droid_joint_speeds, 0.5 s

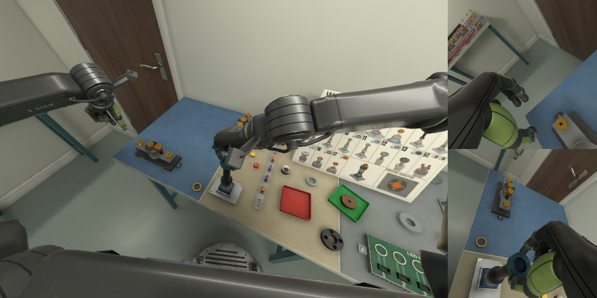R joints 109 31 -97 130 -106 56 -121, 340 26 197, -4 4 -100, 64 77 1, 22, tips 15 21 124, 15 71 125, 6 45 63, -10 42 56, -22 41 51. L joints 118 68 -119 106 -118 89 -83, 482 440 174, 0 0 -100, -51 -86 0, 41, tips 15 -19 124, 24 -74 125, 6 -75 125, -10 -40 66, -22 -39 60. Torso joints 430. Base. Head 6 50. Camera 99 10 544, 63 6 -77, 10 -99 0

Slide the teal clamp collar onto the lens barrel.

[-0.20, 0.13, -0.03, -0.04, 0.02, -0.21, -0.11, 0.93, 0.000, 0.000, 0.000, 0.000, 0.000, 0.000, 0.000, 0.000, 0.000, 0.000, 0.000, 0.000, 0.000, 0.000, 0.000, 0.00, 0.00, 0.00, 0.00, 0.00, 0.00, 0.00, 0.58, 0.000, 0.000, 0.000, 0.000, 0.000, 0.000, 0.000, 0.000, 0.000, 0.000, 0.000, 0.000, 0.000, 0.000, 0.000, 0.000, 0.000, 0.000, 0.000, 0.00, 0.00]
